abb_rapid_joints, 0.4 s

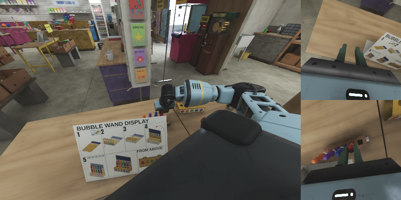R joints 78 65 -77 116 -122 80 75, 458 -354 146, 28 -12 -95, -39 -92 0, 17. L joints 61 73 -25 134 -106 85 37, 429 318 359, 59 -16 -79, -26 -97 1, 27. Torso joints 488. Base. Head -33 41. Camera 123 -46 639, 63 -41 -66, -55 -84 0
T_ROB_R: MoveAbsJ [78.0,65.3,-76.9,115.5,-122.0,79.8,74.9], vmax, fine, tool0;
T_ROB_R: g_MoveTo 16.9;
T_ROB_L: MoveAbsJ [61.0,72.9,-24.7,134.4,-106.0,84.8,37.2], vmax, fine, tool0;
T_ROB_L: g_MoveTo 27.0;
Set_torso [487.5];
Set_base [0.0,0.0,0.0];
Set_head [-33.1,41.0];

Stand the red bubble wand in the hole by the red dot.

T_ROB_R: MoveAbsJ [79.0,65.6,-76.2,116.2,-120.8,81.1,74.6], vmax, fine, tool0;
T_ROB_R: g_MoveTo 0.3;
T_ROB_L: MoveAbsJ [61.0,72.9,-24.7,134.4,-106.0,84.7,37.2], vmax, fine, tool0;
Set_base [0.0,0.1,0.0];
